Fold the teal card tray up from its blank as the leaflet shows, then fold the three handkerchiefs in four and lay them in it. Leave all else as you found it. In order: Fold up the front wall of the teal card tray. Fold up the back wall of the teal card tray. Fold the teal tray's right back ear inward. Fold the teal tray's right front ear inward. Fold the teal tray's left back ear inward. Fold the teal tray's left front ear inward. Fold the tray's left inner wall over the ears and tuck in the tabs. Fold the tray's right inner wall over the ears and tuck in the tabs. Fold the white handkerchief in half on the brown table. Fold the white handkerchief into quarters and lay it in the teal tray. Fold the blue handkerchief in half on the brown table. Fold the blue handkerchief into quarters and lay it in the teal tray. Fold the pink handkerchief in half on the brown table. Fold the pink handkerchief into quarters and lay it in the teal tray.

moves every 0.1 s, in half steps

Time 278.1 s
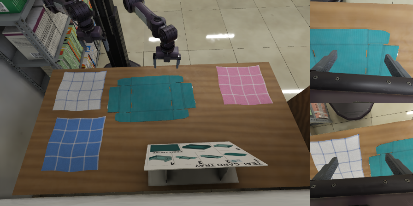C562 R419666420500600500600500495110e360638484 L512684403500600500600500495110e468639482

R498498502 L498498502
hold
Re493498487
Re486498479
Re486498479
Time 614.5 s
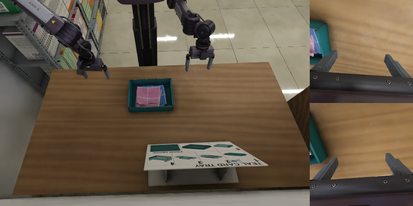C562 R419684387500600500400500506110e362577417 L555684397499596474599504510110e529643492

R502498502
hold
hold
hold
hold
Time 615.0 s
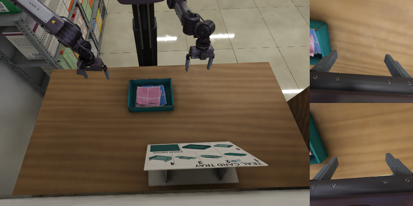C562 R419684387500600500400500506110e362577417 L555684397499596474599504510110e529643492

done
